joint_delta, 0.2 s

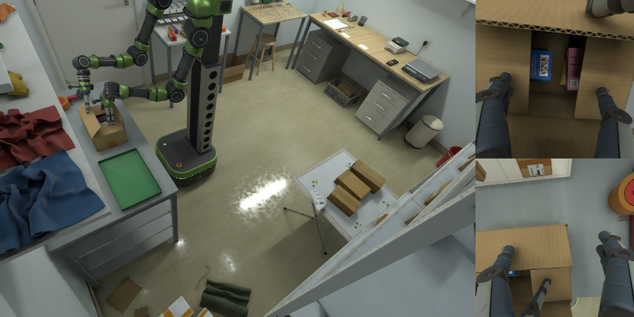R joints -10 24 83 37 -83 97, 671 -55 181, 31 0 -95, 0 -100 0, 126, tips 0 -74 146, 12 74 146, -12 74 146. L joints -13 13 93 35 -84 102, 583 47 139, 23 2 -97, 0 -100 -2, 126, tips 0 76 145, 12 -74 147, -12 -74 147. Torso joints 715. Base. Camera 788 1367 1333, -47 -43 -77, -80 58 16

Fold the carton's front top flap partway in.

R501536454497506499500t500500500i500499500m500500500 L495501600496418562500t500501500i500500500m500500500 B500500500
